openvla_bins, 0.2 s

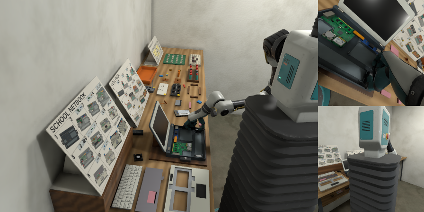R 198 138 1359, 2 87 50, -99 -4 12, 21, tips 15 22 105, 17 72 108, 7 43 74, -10 40 66, -21 39 59. Base. Camera 810, 3 -87 -50

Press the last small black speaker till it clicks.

128 120 124 128 128 128 58 129 128 128 128 128 128 128 128 128 128 128 128 128 128 128 128 128 128
